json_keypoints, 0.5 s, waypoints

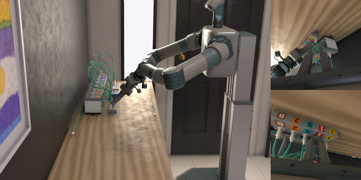R 724 -94 51, 69 18 -70, -26 97 0, 12. L 632 70 194, 46 -55 -70, 76 64 0, 22. Base. Camera 596 2140 827, -1 -96 -29, -100 1 1
{"right": {"points": [641.3, -115.7, 134.5, 728.4, -109.1, 50.7, 720.3, -78.4, 50.7]}, "left": {"points": [577.3, 135.9, 278.2, 648.5, 84.1, 194.1, 616.2, 56.8, 194.1]}, "base": [0.0, 0.0, 0.000]}

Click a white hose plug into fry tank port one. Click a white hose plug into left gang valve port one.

{"right": {"points": [641.1, -116.5, 136.1, 729.5, -114.8, 52.2, 718.7, -74.4, 52.2]}, "left": {"points": [577.3, 135.7, 277.9, 648.6, 84.0, 193.6, 616.2, 56.8, 193.6]}, "base": [-0.1, 0.1, 0.000]}
